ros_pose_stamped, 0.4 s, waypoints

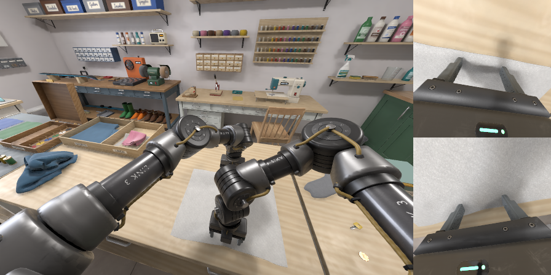R 348 1 880, 0 0 -100, -2 -100 0, 85. L 629 8 880, 0 -1 -100, -2 -100 1, 85. Base. Camera 137 20 1452, 80 19 -57, 23 -97 0
right_pose: {position: {x: 0.3479, y: 0.0008, z: 0.8800}, orientation: {x: 1.000, y: -0.011, z: -0.001, w: 0.000}}
right_gripper: {position: 0.0851}
left_pose: {position: {x: 0.6293, y: 0.0075, z: 0.8796}, orientation: {x: 1.000, y: -0.012, z: 0.000, w: 0.003}}
left_gripper: {position: 0.0850}
base: {forward: 0.0000, left: 0.0000, turn_left: 0.000}

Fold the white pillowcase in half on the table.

right_pose: {position: {x: 0.3478, y: 0.0018, z: 0.8729}, orientation: {x: 1.000, y: -0.011, z: 0.000, w: 0.000}}
left_pose: {position: {x: 0.6289, y: 0.0078, z: 0.8718}, orientation: {x: 1.000, y: -0.012, z: 0.001, w: 0.002}}
base: {forward: 0.0001, left: 0.0000, turn_left: 0.000}
